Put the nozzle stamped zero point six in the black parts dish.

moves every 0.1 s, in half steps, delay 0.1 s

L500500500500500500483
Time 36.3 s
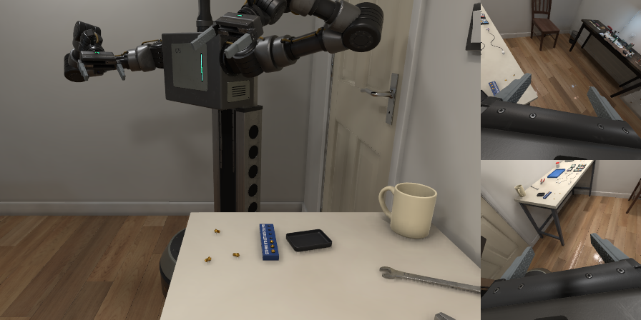C518 R387529562546549426416496445110e324526655 L482505471434549443430487570110e584491516

L503506495500498500500
L508514485500496498465
L514532469500490498500
L523550450503484497476
L531566436503480495500
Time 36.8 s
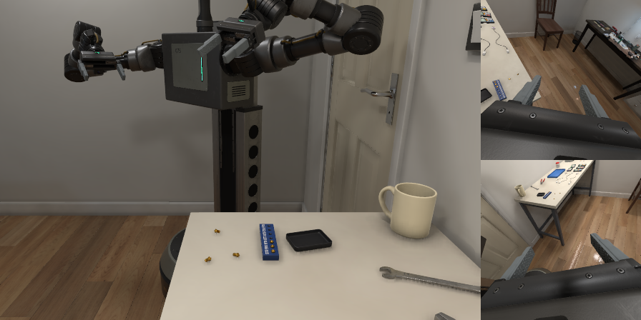C518 R387529562546549426416496445110e324526655 L484511465439551439425488565061e584494514

L537574427503476495479
L539578425501474494500
L539580425501474494479
L539584427504474493500
L539584429504472493500
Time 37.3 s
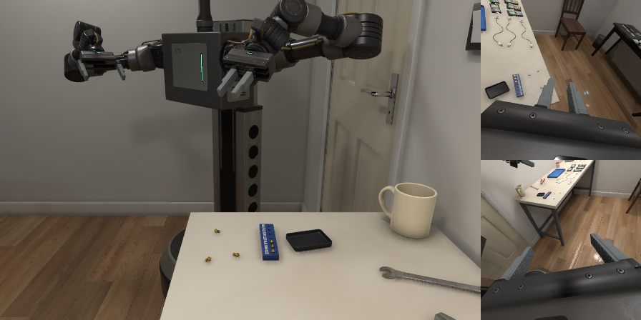C518 R387529562546549426416496445110e324526655 L494532446456556430412490547023e583498512

L539584429501472494500
L537584429501474494500
L536584431503476495500
L536586433503476495500
L535590435501476494500
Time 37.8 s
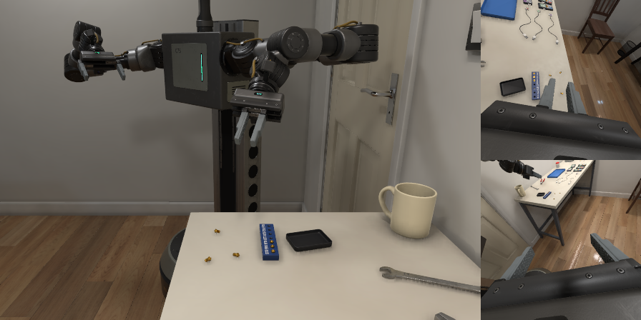C518 R387529562546549426416496445110e324526655 L504554428476560424404494526023e578503505

L535590437501474494500
L534588438503476495500
L531584442503476495500
L527574451501480494500
L522562462501484496500
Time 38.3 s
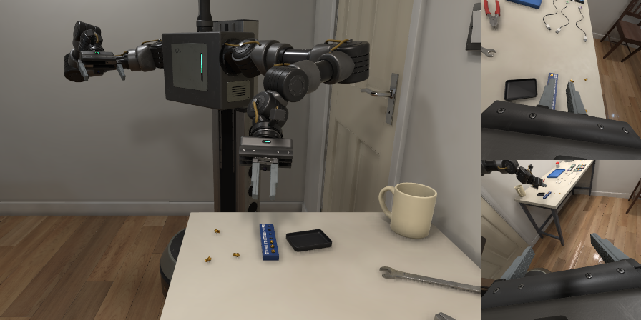C518 R387529562546549426416496445110e324526655 L512576412495563422400499505023e570515496

L517544473500488498500
L511526482500490498500
L504514491
hold
hold
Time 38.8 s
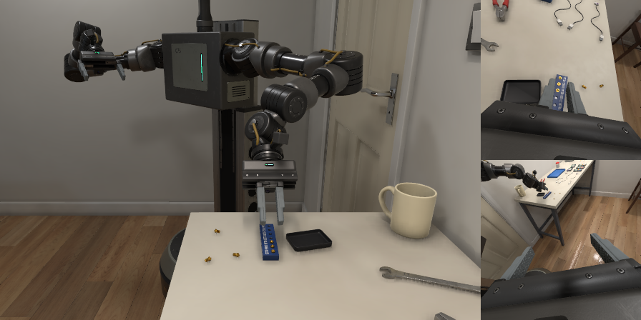C518 R387529562546549426416496445110e324526655 L515583408501563423400500498023e567519494

hold
L500510492500502500500
L501520482500504500500
L502526478500504500500
L501524480500504500500
L500524484
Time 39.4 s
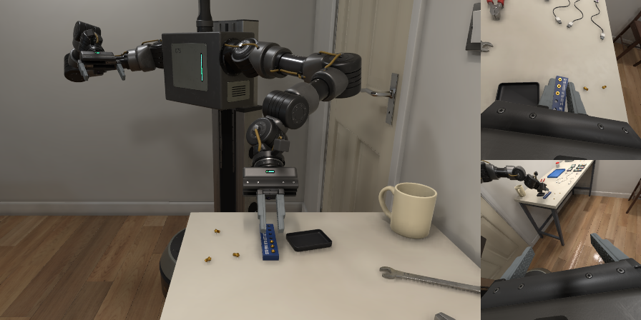C518 R387529562546549426416496445110e324526655 L515587404500563423400500500023e565522493

L499520489
L500514494
L501506496
hold
hold
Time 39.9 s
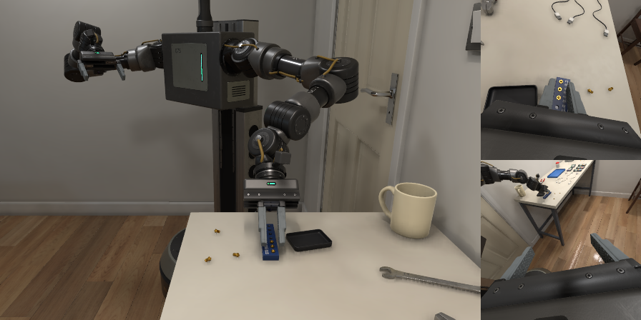C518 R387529562546549426416496445110e324526655 L515591402499563423400500501023e564524492

L500500502500500502477
hold
L500500500
hold
hold
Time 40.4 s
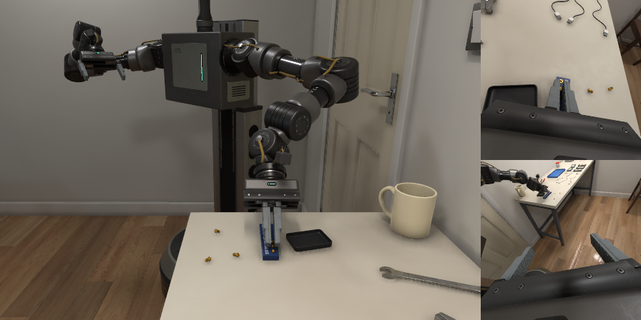C518 R387529562546549426416496445110e324526655 L515591402499563423400499501006e564524492

L500492500
L500484500
L500476500
L500470500
L500472500
L500480500
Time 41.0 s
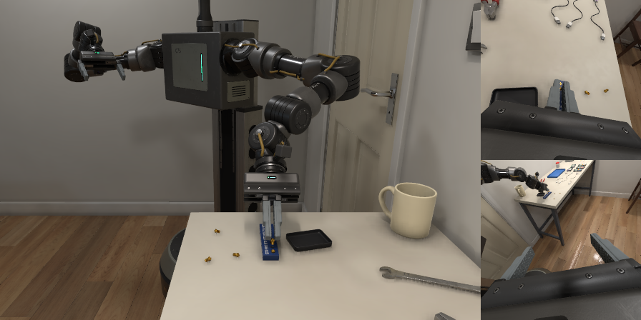C518 R387529562546549426416496445110e324526655 L515586402499563422400499501006e565521493

L500490500
hold
hold
L509498504
L522496510500496500500
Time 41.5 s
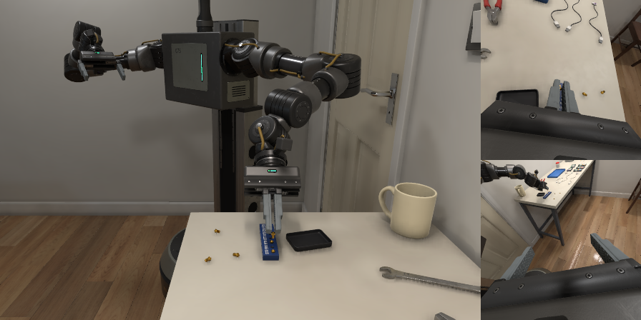C518 R387529562546549426416496445110e324526655 L516584402499563423400500501006e566520493

L545494520500492500500
L561496528500488498500
L568498532500488498500
L563502528500488500500
L548512521500492500500
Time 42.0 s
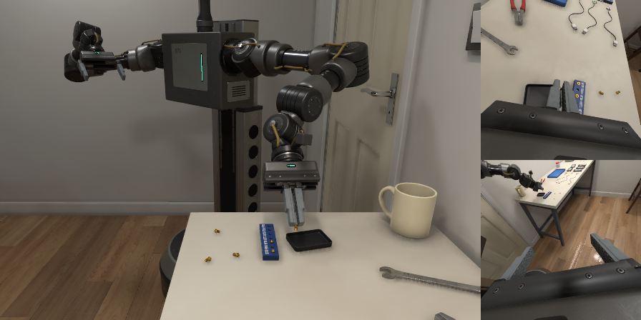C518 R387529562546549426416496445110e324526655 L530584409506563423400500492006e573512498

L531522514500494500500
L515530506
L506532501
L500526500
L500516500
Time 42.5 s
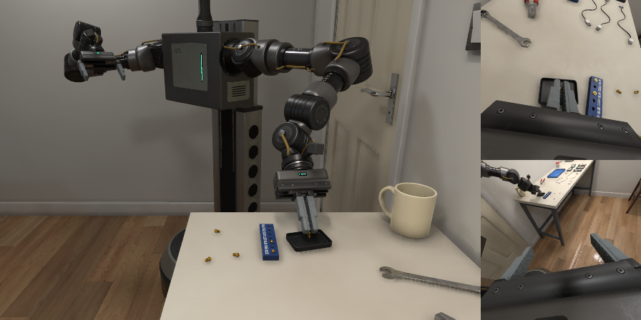C518 R387529562546549426416496445110e324526655 L534591410508563423401500489006e573513499

hold
L500502502
hold
hold
hold
L500498500500500500510
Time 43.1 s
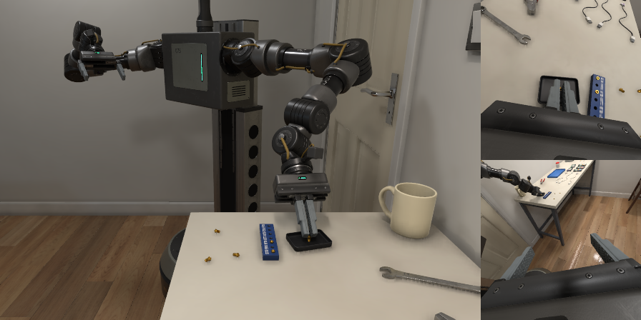C518 R387529562546549426416496445110e324526655 L534592411508563423401500489006e573513498

hold
hold
L500500500
L500494500
L501484504
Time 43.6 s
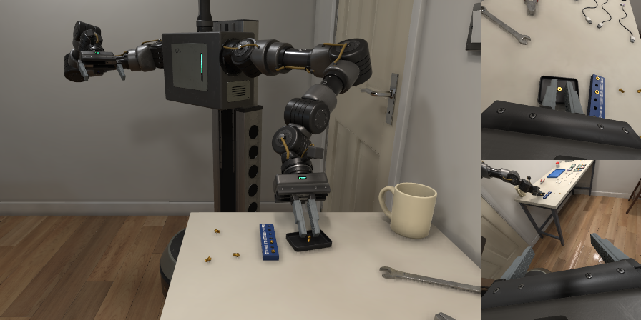C518 R387529562546549426416496445110e324526655 L534591411508563423401500489016e573513498

L499466510500500500507
L497452520
L496440532500500500520
L496438547
L496442550500500500519e521468524
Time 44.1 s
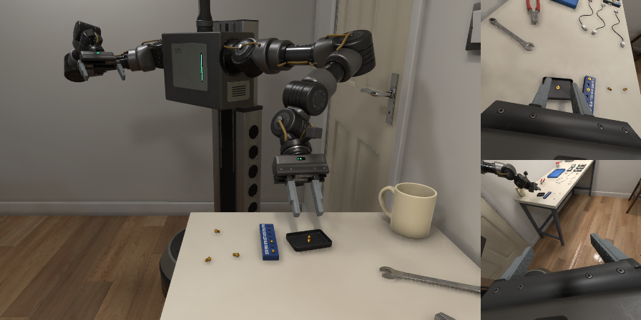C518 R387529562546549426416496445110e324526655 L534579417508563423401500489043e577505503

L495452544e517478521
L496466534500500500504
L498478522
L499488512
hold
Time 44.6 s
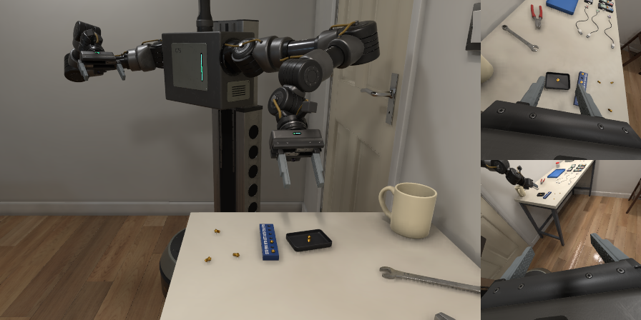C518 R387529562546549426416496445110e324526655 L533570425508563423401500489060e580500506

hold
hold
hold
hold
hold
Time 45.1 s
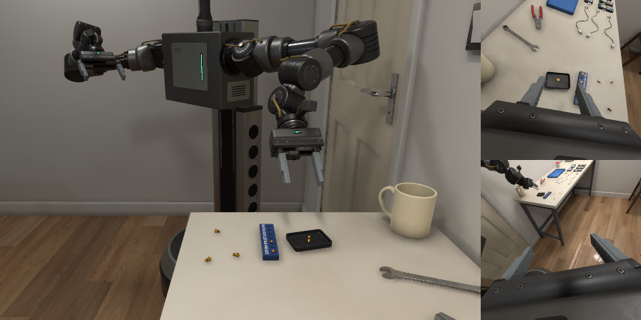C518 R387529562546549426416496445110e324526655 L533570426508563423401500489060e580500506

hold
hold
hold
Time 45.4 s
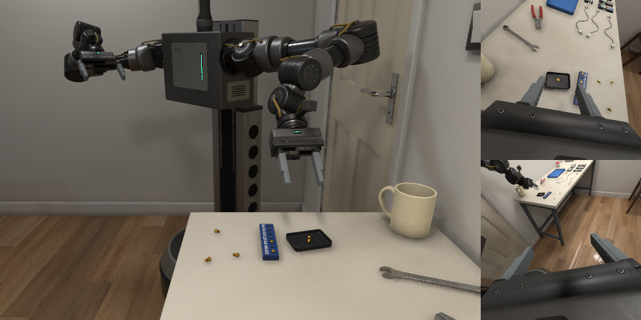C518 R387529562546549426416496445110e324526655 L533570426508563423401500489060e580500506

hold
hold
hold
hold
hold
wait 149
done
